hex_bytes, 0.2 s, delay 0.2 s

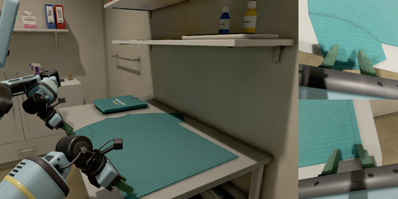R -75 421 538, 55 76 33, 51 0 -86, 43. L -375 415 919, 56 76 32, 50 0 -87, 46. Base. Camera 1236, 0 27 96, 100 0 0

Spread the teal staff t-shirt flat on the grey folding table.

7D480C83B8008008009C37D97FE840800800800943800800800
